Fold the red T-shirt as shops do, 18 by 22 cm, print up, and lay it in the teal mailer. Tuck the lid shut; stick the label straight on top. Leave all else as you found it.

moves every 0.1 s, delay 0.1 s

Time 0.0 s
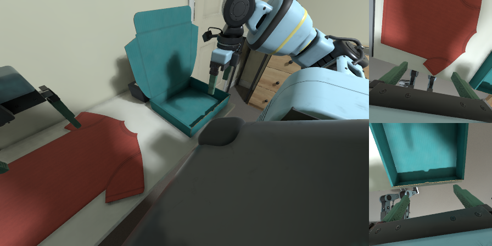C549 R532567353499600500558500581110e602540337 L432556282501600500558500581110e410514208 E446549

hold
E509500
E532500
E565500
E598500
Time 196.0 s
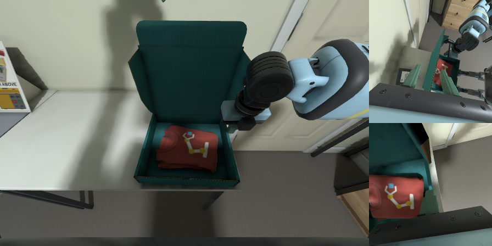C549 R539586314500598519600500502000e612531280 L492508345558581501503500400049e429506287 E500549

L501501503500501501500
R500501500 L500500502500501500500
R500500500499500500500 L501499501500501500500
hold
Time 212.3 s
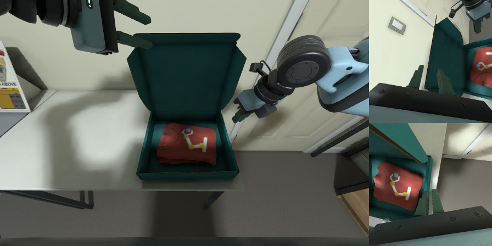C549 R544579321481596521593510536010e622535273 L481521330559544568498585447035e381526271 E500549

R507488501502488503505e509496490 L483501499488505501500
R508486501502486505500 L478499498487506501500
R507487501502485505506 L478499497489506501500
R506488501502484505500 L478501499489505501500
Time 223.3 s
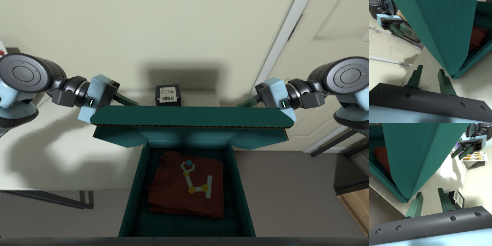C549 R534566309419558500446425539039e632557259 L471566309581559501446574460039e370554260 E500549

R500499509 L500499508
R500499508 L500498509
R500499509 L500498509
R500499509 L500499509
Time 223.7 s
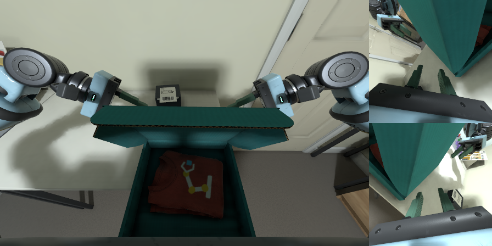C549 R534565313419558500446425539039e631557261 L471565312581559501446574460039e372554262 E500549

R500499508 L499500509
R501500509 L499500508
R503501509 L497500508
R504501509 L495501508
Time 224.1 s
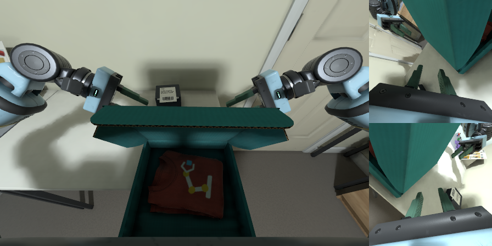C549 R534565317419558500446425539039e629557263 L471565316581559501446574460039e373554264 E500549

R506501507 L494501508
R508501505 L493501506
R511501504 L490501505
R513501504 L487501504
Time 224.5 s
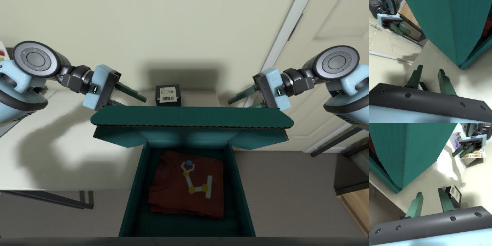C549 R537565320419558500446425539039e628557264 L468565319581559502446574460039e374555264 E500549

R515501503 L485501503
R516500503 L483500502
R515500502e505496494 L485500500e493496492
R513500500e506495493 L487500499
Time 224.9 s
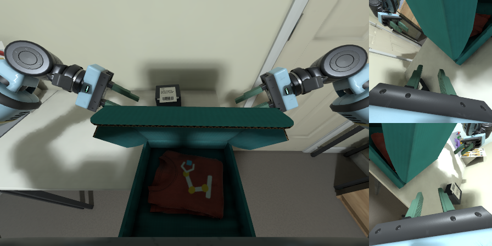C549 R543565322419558500446425539039e630557262 L462565321581559502446574460039e372555262 E500549

R511500499 L489500499
R510500499 L490500499
R507500499 L492500499
R506500499 L494500499
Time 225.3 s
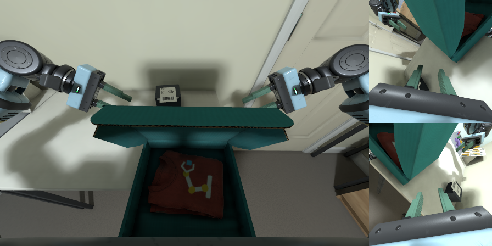C549 R548565321419558500446425539039e632556259 L457565320581559502446574460039e369554259 E500549

R504500499 L496500499
R503500499
L499500500
hold
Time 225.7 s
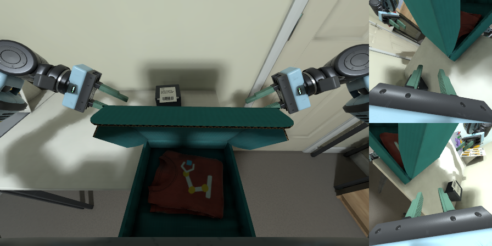C549 R550565321419558500446425539039e633556258 L455565320581559502446574460039e369554258 E500549

hold
hold
R500501499501500500500 L500501499501501500500
R501502497502499500494 L499502497502501500493
R502503494504499500500 L498504494504501499500
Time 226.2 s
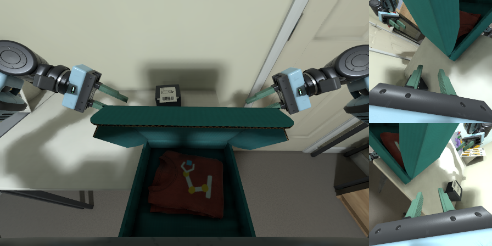C549 R550566321419558501446425538039e633556258 L455565320581559502446575461037e368554258 E500549

R502504492506499501486 L497506492506501499492
R502506489509498501500 L497508489509502499500
R502509486511497501491 L496511487511503499491
R503511484512497502500 L496513485512504498500
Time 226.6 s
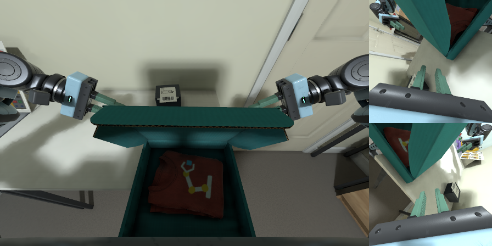C549 R551568317418557505446421528017e636556253 L454568316581558506446579471017e365555252 E500549

R503512484512497502493 L497514484512504498493
R502512484513497502500 L498514484513503498500
R502513485513497502495 L499514485513503498494
R502514484511497501500 L500516485511504498500
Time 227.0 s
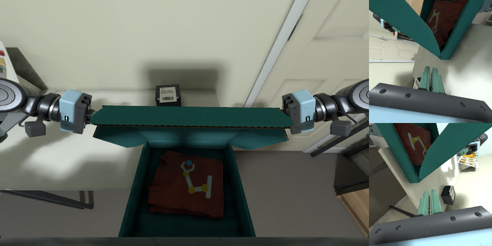C549 R552573310416553512448415510000e641556242 L452574309583554513448584489000e361556242 E500549

R501514484508496501500 L502517484507504499500
R500517483503496501500 L503518483503503499500
R499519482499496501500 L503519483500503499500
R497520482498496501500 L504521482498504499500
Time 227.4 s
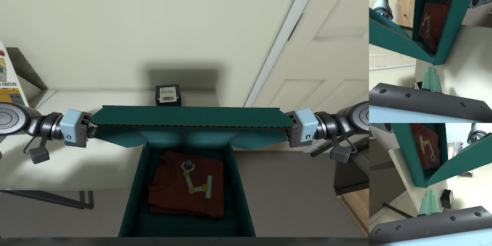C549 R552580303415551512449414500000e644554234 L453582302585551513449586500000e358555235 E500549

R496521482498496501500 L504521482497504500500
R494521483497497501500 L504520483497504500500
R494519484497497500500 L505519485498504499500e500501499
R494516487498497500500 L505516487498503499500
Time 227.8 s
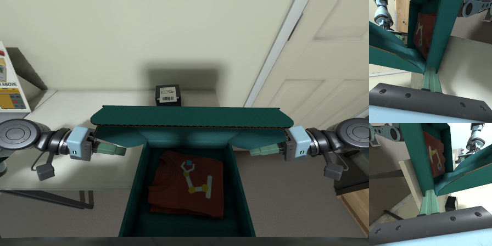C549 R550589295414550506450414500000e644555231 L455591294586550507450586499000e358557232 E500549

R493513489499497500500 L506512488499503500500
R492511490499498500500 L507511489499502500500
R492510491499498500500e499501503 L509510491499501500500
R492508492 L510508493499501500500
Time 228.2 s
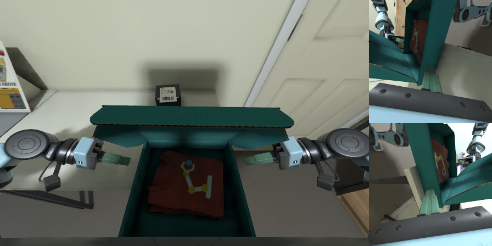C549 R547595290414550502450414500000e644557231 L458596289587550503450587500000e358557232 E500549

R492506494499499500500 L510507494
R492505495499499500500 L508505496499501500500
R494503497 L507503497
R496502498 L505502499
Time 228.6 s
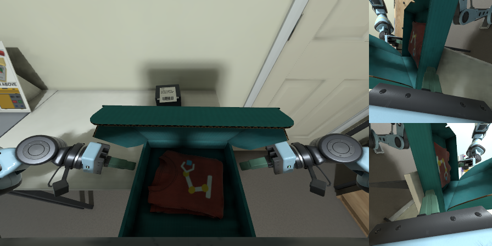C549 R544597288413550500450413500000e644558232 L462599287587550501450587499000e359560233 E500549

R497501499 L503501499
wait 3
R500500500
R499500500 L501500500
R498500500 L502500500
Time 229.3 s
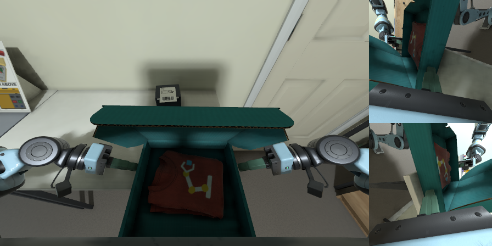C549 R543598287413550500450413500000e643559232 L463599287587550501450587499000e359561234 E500549

R498500500 L502500500500501500500
R498500500 L502500500
L502500501
R499500500 L502500500
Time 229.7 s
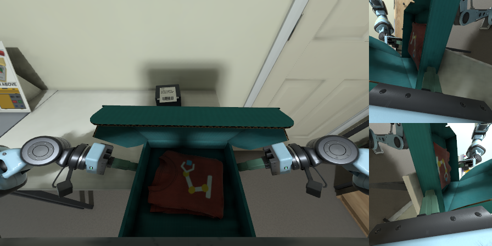C549 R542598287413550500450413500000e643559233 L464599287587550500450587500000e359561235 E500549

R498500500 L502500500
hold
R498500500 L502500500
hold
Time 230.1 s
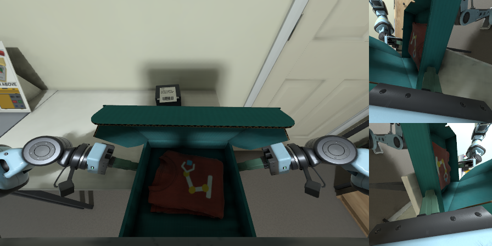C549 R541598287413550500450413500000e643560233 L465599287587550500450587500000e360562235 E500549

R498501500 L502500500
hold
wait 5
L502500501
R499501501 L502500502
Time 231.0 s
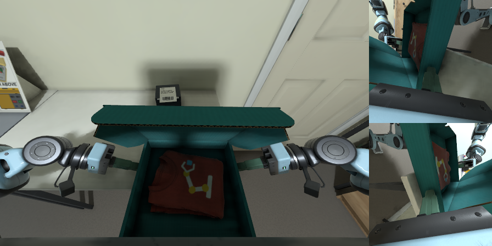C549 R541598287413550500450413500000e643560234 L465599287587550500450587500000e360562236 E500549

R498501504 L501500504
R498501507 L501500506
R498501509 L502500509
R499501512 L502500511
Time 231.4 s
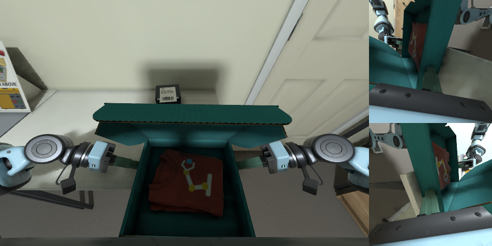C549 R541598289413550500450413500000e642561235 L465599288587550500450587500000e360562237 E500549

R499501514 L502500513
R498501516 L501500515
R498501517 L501500516
R498501516 L501500515
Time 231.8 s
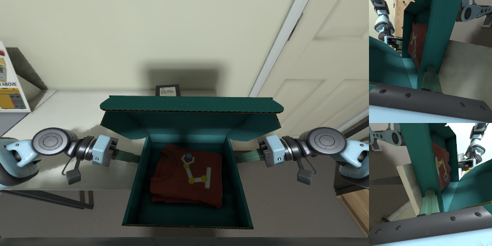C549 R541598295413550500450413500000e641564238 L465599294587550500450587500000e362565240 E500549

R499501516500500500500 L502500515
R498501516 L502500515
R498501517 L502500516
R498501516 L501500516
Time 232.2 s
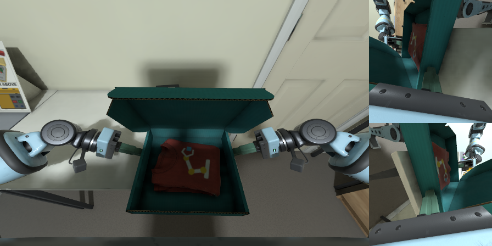C549 R541598301413550499450413500000e638567243 L465599300587550500450587500000e364567244 E500549

R498501516 L501500515
R498501516 L502500515
R499501516 L502500515
R498502516 L502500516
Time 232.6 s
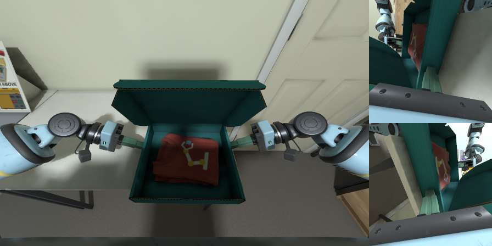C549 R541598308413550499450413500000e635569247 L465599307587550500450587500000e367569248 E500549

R498502517 L501500516
R498502517 L501500515
R498501516 L502499515
R498501516 L502499516
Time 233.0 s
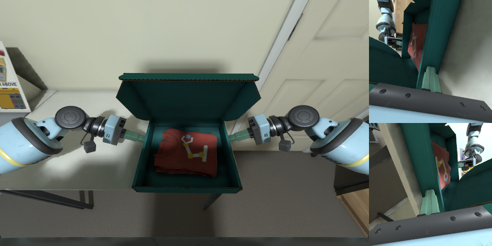C549 R540598315413550499450413500000e632571252 L464599313587550500450587500000e370571252 E500549

R498501516 L502499515
R498501515 L502500514
R498501513 L502500512
R498501511 L502500510
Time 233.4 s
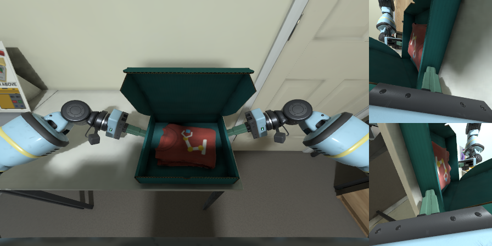C549 R540598321413550499450413500000e629573256 L464599320587550500450587500000e373572256 E500549

R498501508 L502499507
R498501505 L502499505
R498501503
L502500501
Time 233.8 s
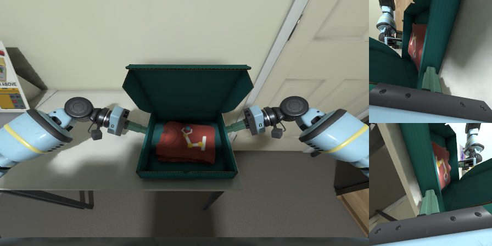C549 R540598325413550499450413500000e627574259 L464599323586550500450586500000e375573258 E500549

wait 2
R499501500 L501499500
R500501500 L500499500
R502501500 L498499500
R505500500500500500510 L496499500500500500510
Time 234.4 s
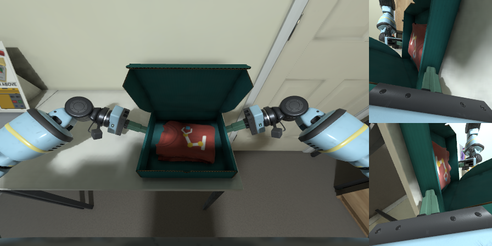C549 R540598325413550500450413500000e626574259 L464599323587550500450587500000e375573258 E500549

R507499500500500500506 L493498499500500500506
R509497501499500500507 L491497499499499500508
R511495500498500499500 L489495500498499501500
R514492500496501497513 L487493500496499502510
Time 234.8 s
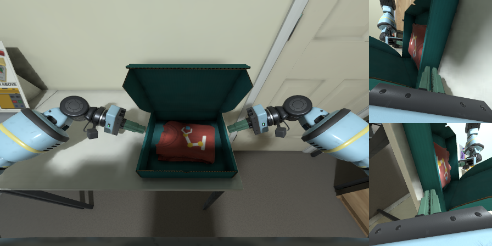C549 R544597325413550499450413501007e627573258 L461598323586550500450586498006e374572257 E500549

R516488500492502496500 L484488499492499504500
R517484499490502495508 L483484498490498505508
R514480499489502494500 L485481499489498506500
R511478499489502493510 L489479499488498506510
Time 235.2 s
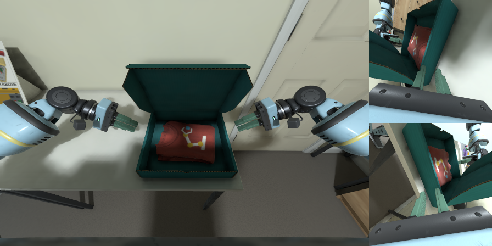C549 R551591325417555495445418512024e629569258 L454592322583555496445582487024e372568257 E500549

R506478500488502493500e498483512 L494477500488497506500e502482511
R502477500486502493509e494483515 L498476501487497507509
R499475501486502493500e491484518 L500475503486497508500
R498474503486503492510 L502474503485497508510
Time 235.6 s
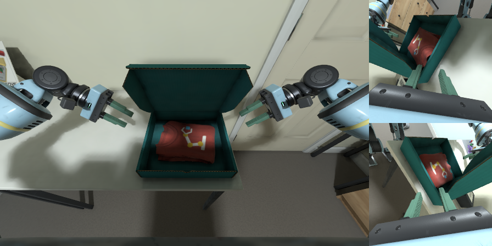C549 R553581325423562486437428529043e628562263 L452582323578562488438572470043e372561261 E500549

R497474503486503492500 L503474503486497507500
R496473503486503493510 L504473504486498507510
R496475503486502493500 L504475503486498507500
R497478502487502493510 L504477503487497507509
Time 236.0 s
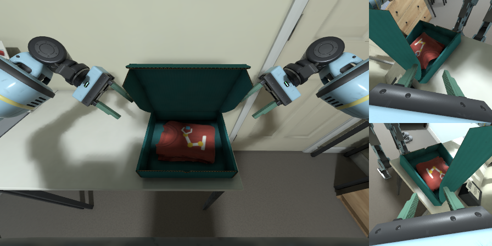C549 R551569326429566476431444546063e623555271 L453570324571566476432557453063e378554270 E500549

R496479502488502494500 L504479503489497506500
R495479502489502494509 L504479502490498505510
R495481502490502495500e486484513 L504481502490498505500e513484512
R495483502491502495506 L505483502490498505506
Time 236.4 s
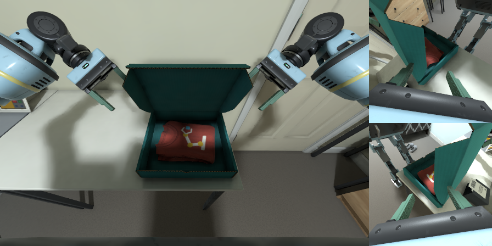C549 R550560327435568466428459557082e616549278 L455561325566567468430541442082e385548277 E500549

R494486500492502495500 L507485501491499504500
R493489499493501496500 L508488501493499504500
R491490499496501498500 L510490500496499502500
R488491499498500499503 L512491499498500501503
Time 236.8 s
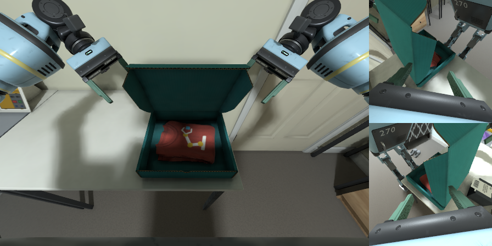C549 R547554327438567460427471562088e610544282 L458555326563567461429529436088e391543281 E500549

R486492498498500499500 L513493498499500501500
R485494498 L514494498499499501500
R486495498499500500500 L514495498
R487496498499500500500 L514497498499500500500
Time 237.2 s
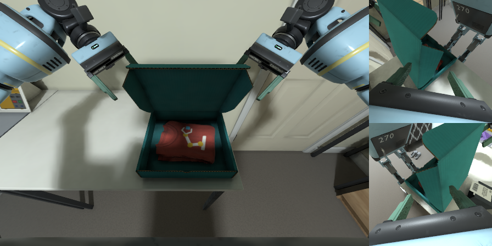C549 R541551326439567458427473563091e607543285 L464552325562567460429527435091e394541283 E500549

R488498498 L511498498499500500500
R491500498499501500503 L509499498499500500503
R494500499 L506499498499500500500
R497500500e500497500 L504500499
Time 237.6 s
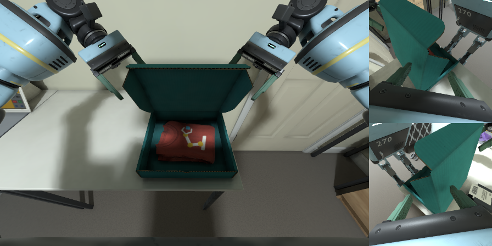C549 R536550325439567458428474564094e605543286 L468551324562567459429526435094e396541285 E500549

R498500500
hold
hold
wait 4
R499500500 L501500501
